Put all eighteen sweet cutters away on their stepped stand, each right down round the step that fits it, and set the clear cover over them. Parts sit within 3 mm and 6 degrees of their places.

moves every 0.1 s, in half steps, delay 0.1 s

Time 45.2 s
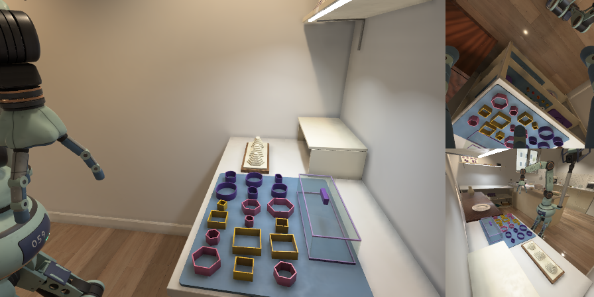C523 R423559350501600500491500600142t500418647i571541647m429541647e356474402

hold
R500494500
R502478500e500480500
R502460500e500460498
R504450501500500498500e498448498
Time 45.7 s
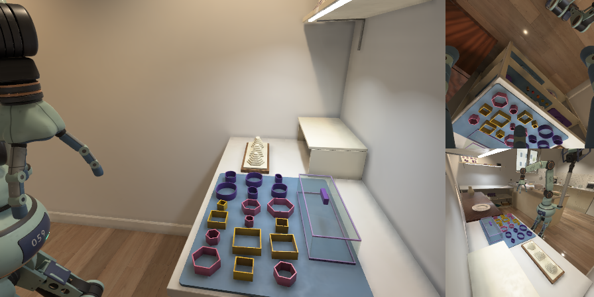C523 R423554350501600500491501600142t500418647i571541647m429541647e356470402

R504456501e498450498
R500466500e501452496
R496480499500500502500e503460494
R496496499
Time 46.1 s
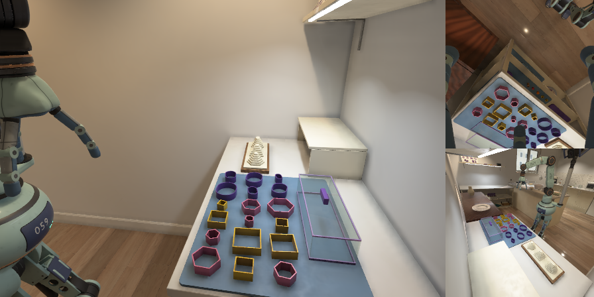C523 R423546350502600500491500600142t500418647i571541647m429541647e356462402

hold
hold
hold
R502498500
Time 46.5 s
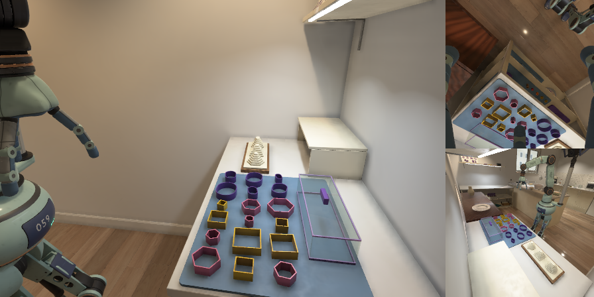C523 R422547350501600500491500600142t500418647i571541647m429541647e356459401

B502501499
B508505496
B516510492
B526516488
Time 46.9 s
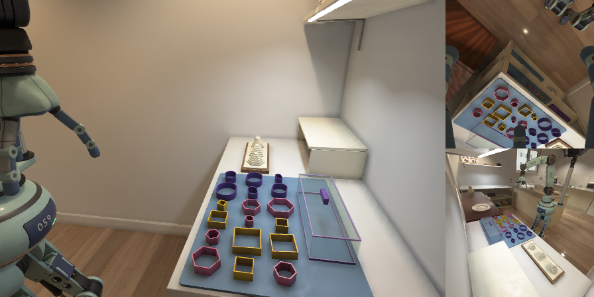C523 R424547351501600500492500600142t500418647i571541647m429541647e359459403

B535521484
B542525480
B547528477
B552531475
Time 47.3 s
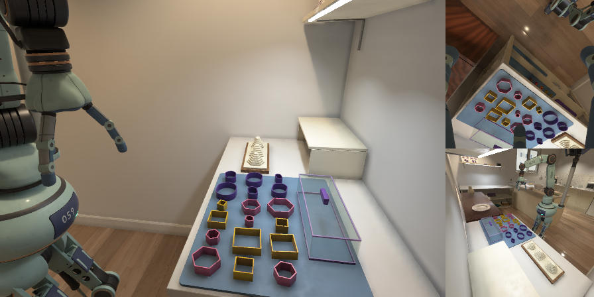C523 R438547358501600500498500600142t500418647i571541647m429541647e375459414

B555533473
B557534472
B557533472
B556533473
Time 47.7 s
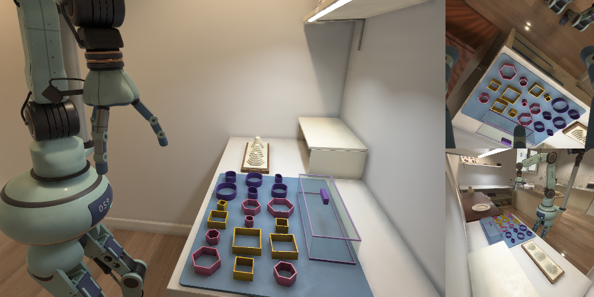C523 R457547367501600500506500600142t500418647i571541647m429541647e399459427

B553532475
B550530476
B544526479
B536521482
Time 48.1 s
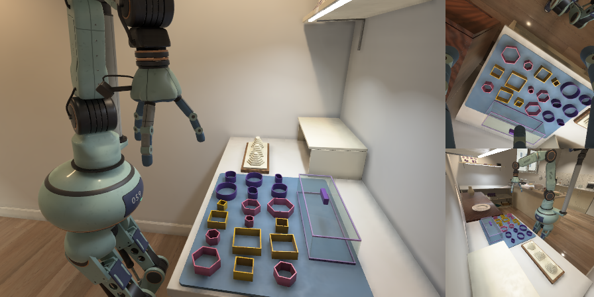C523 R475547373501600499514501599142t500418647i571541647m429541647e421459437

B528517486
B520513490
B511507494
hold
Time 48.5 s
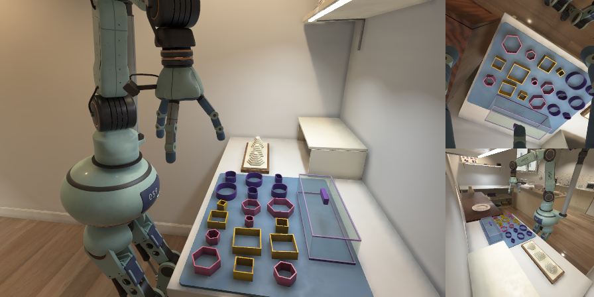C523 R483547375500600499517501599142t500418647i571541647m429541647e431459441

hold
hold
hold
hold
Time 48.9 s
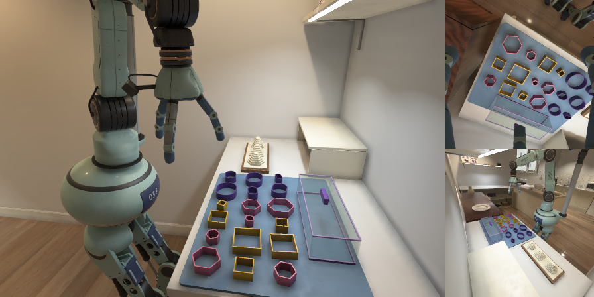C523 R481547375501600500517500599142t500418647i571541647m429541647e430459441

hold
hold
R513510506500502500500t500504500i496498500m504498500
R530522515500506500500t500512500i490494500m510494500
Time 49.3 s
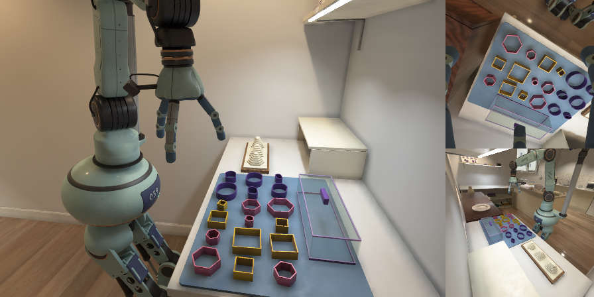C523 R483547375501600499517500598142t500419647i570540647m430540647e431459441

R541530521500508500500i490494500m510494500
R545534524500510500500t500510499i491495499m509495499
R544536526500512500500t500506500i491495500m509495500
R544536526500514500500t500505500i490495500m510495500
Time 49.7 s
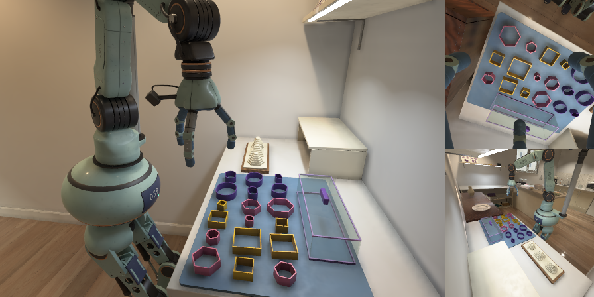C523 R492555380500600499525501597116t500433647i557533647m443533647e435461439

R544538528500514498500t500505500i490494500m510494500
R542538527500514498500t500507500i490494500m510494500
R542538529500516500500t500508500i490494500m510494500
R539538531500516500500t500508500i490494500m510494500
